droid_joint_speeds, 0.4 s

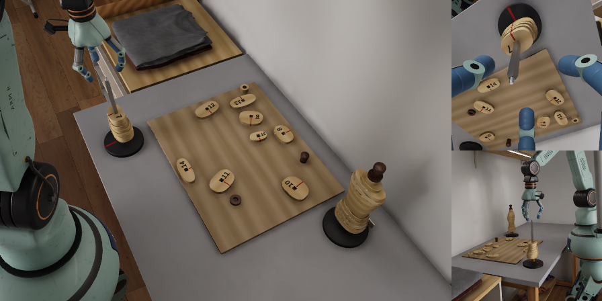R joints -42 9 115 -7 52 29, 312 266 285, 3 -2 -100, 96 29 2, 70, tips 0 -43 147, 37 21 147, -37 21 147. Torso joints 311. Base. Camera 3 -503 961, 43 43 -80, 73 -68 2

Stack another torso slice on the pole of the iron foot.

[0.43, 0.00, -0.19, 0.09, 0.16, -1.02, 0.38, 0.000, -0.012, 0.000, 0.010, 0.005, 0.000, -0.010, 0.005, 0.000, 0.000, 0.000, 0.000, 0.000]
